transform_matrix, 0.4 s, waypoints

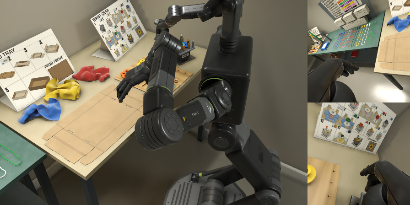R 396 -546 172, 0 0 -100, 74 -68 0, 64, tips 15 -7 124, 15 101 125, 6 44 74, -10 40 66, -22 39 60. L 277 239 387, 0 1 -100, -94 -34 0, 96, tips 15 12 123, 21 -106 124, 4 -106 125, -13 -107 122, -28 -104 102. Base. Camera -34 1056 1069, 23 -74 -64, -96 -27 -3
right matrix: 0.676 0.737 -0.003 0.396 0.737 -0.676 0.001 -0.546 -0.001 -0.002 -1.000 0.172; gripper: 0.064; thumb: 0.015 -0.007 0.124; index: 0.015 0.101 0.125; middle: 0.006 0.044 0.074; ring: -0.010 0.040 0.066; little: -0.022 0.039 0.060
left matrix: 0.342 -0.940 0.000 0.277 -0.940 -0.342 0.006 0.239 -0.005 -0.002 -1.000 0.387; gripper: 0.096; thumb: 0.015 0.012 0.123; index: 0.021 -0.106 0.124; middle: 0.004 -0.106 0.125; ring: -0.013 -0.107 0.122; little: -0.028 -0.104 0.102
base: 0.000 0.000 0.000

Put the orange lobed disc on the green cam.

right matrix: 0.603 0.798 -0.005 0.499 0.798 -0.603 -0.001 -0.428 -0.004 -0.003 -1.000 0.137; gripper: 0.069; thumb: 0.015 -0.010 0.124; index: 0.015 0.104 0.125; little: -0.021 0.039 0.060
left matrix: 0.342 -0.940 -0.001 0.278 -0.940 -0.342 0.005 0.239 -0.005 -0.001 -1.000 0.387
